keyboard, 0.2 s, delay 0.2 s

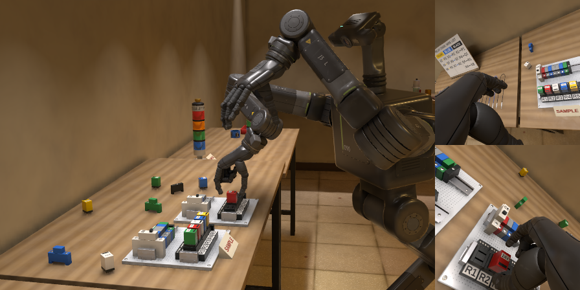R 29 416 1358, 0 100 0, -98 0 22, 31, tips 15 15 124, 15 79 125, 6 44 74, -10 39 65, -21 39 59. L 72 165 1060, 0 100 0, 97 0 24, 96, tips 15 12 123, 21 -106 124, 4 -106 125, -13 -107 122, -28 -104 102. Base. Camera 502, -1 20 98, 100 3 0

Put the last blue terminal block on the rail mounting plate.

R> a33 r5 s22
